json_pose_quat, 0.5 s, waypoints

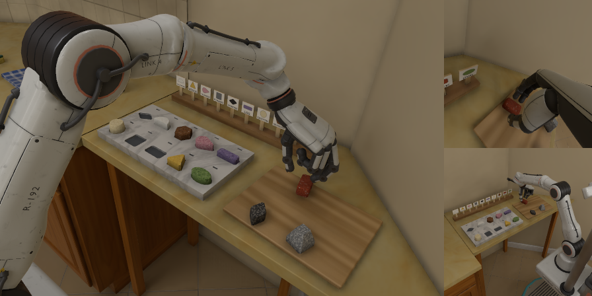R 720 -190 74, 0 1 -100, 23 -97 -1, 43, tips 21 34 177, 33 99 178, 9 99 178, -14 57 94, -31 56 85. Base. Camera 56 -392 604, 67 46 -58, 59 -81 4
{"arm": {"position": [0.720, -0.190, 0.074], "rotation": [0.004, -0.993, -0.116, -0.001], "gripper": 0.043, "thumb": [0.021, 0.034, 0.177], "index": [0.033, 0.099, 0.178], "middle": [0.009, 0.099, 0.178], "ring": [-0.014, 0.057, 0.094], "little": [-0.031, 0.056, 0.085]}, "base": [0.000, 0.000, 0.000]}

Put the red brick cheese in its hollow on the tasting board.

{"arm": {"position": [0.720, -0.206, 0.068], "rotation": [-0.001, -0.996, -0.087, 0.001], "index": [0.033, 0.098, 0.179], "middle": [0.009, 0.098, 0.178], "little": [-0.030, 0.056, 0.085]}}
